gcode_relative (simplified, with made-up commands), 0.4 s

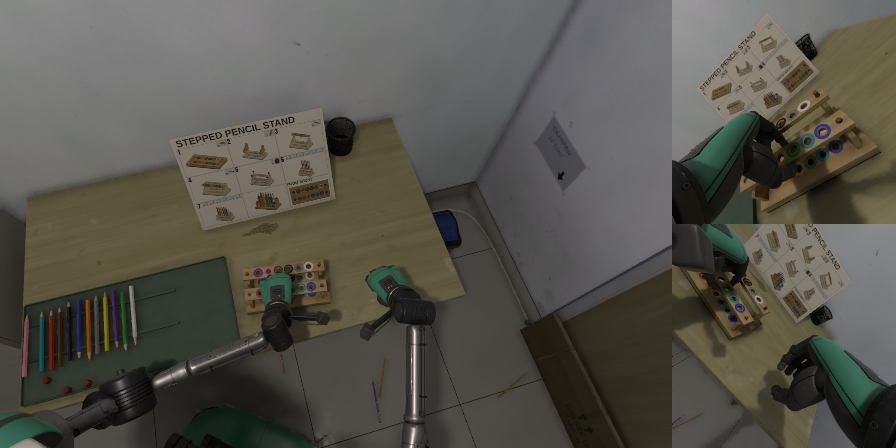R 607 -219 899, 10 -7 -99, 62 78 1, 24, tips 15 27 124, 21 66 125, 4 66 126, -13 67 122, -28 69 110. L 547 16 830, 20 13 -97, -85 -47 -23, 15, tips 16 -26 124, 16 -66 125, 7 -45 62, -10 -43 56, -22 -42 51. Base. Camera 271 -228 1937, 41 16 -90, 37 -93 1

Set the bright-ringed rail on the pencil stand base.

T1 G91 G1 X0.0 Y0.0 Z0.0 A0.0 B0.0 C0.0 S24.0
T2 G91 G1 X-1.6 Y-0.8 Z-8.6 A1.1 B-2.7 C0.0 S14.1
T2 M100 (thumb) -1.1 12.2 2.7
T2 M100 (index) -1.5 -11.5 2.8
